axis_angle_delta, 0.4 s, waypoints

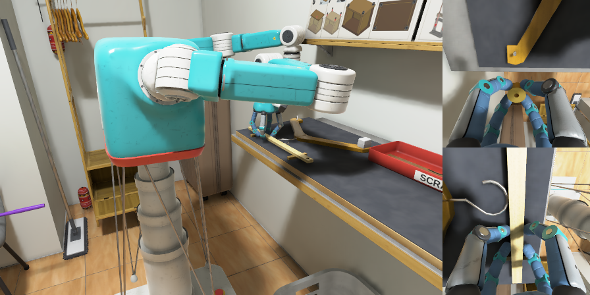R 352 -93 36, -4 0 -100, -73 69 3, 29, tips 0 -20 124, 22 0 123, 0 22 123, -19 0 124. L 533 51 106, 0 0 -100, -68 -74 0, 19, tips 0 17 122, 17 0 123, 0 -16 123, -16 0 123. Base. Camera -103 -923 366, 32 87 -37, 93 -36 -5

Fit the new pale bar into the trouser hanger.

right position: 0.0 0.0 0.3; gripper: 0.8; thumb: 0.0 1.9 -0.9; index: -2.5 0.0 -1.3; middle: 0.0 -2.4 -1.3; ring: 2.4 0.0 -1.4
left position: 0.0 0.0 0.0; gripper: 0.4; thumb: 0.0 -1.7 -0.9; index: -2.3 0.4 -1.3; middle: 0.2 2.2 -1.3; ring: 2.3 0.4 -1.3
